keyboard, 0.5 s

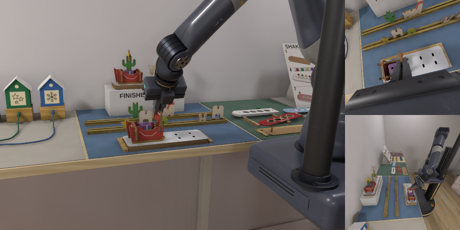R -36 265 956, -19 80 57, 94 -1 33, 5. Base. Camera 371, 1 28 96, 100 -3 0

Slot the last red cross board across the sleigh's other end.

> f6 j1 x5
